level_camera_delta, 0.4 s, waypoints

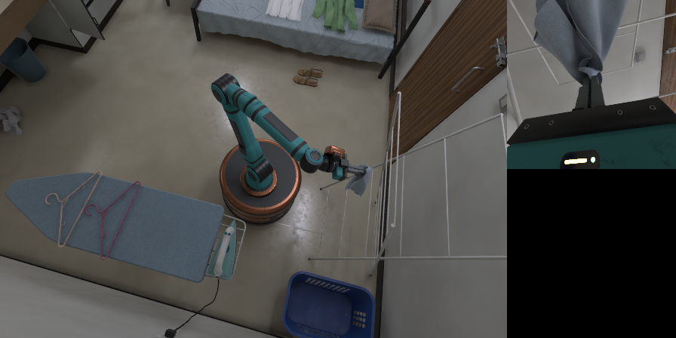R 485 1066 464, 98 17 -12, 12 0 99, 2. Camera 2223, 2 92 40, 100 -2 0

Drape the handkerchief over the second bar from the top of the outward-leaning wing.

R602521477500499500498
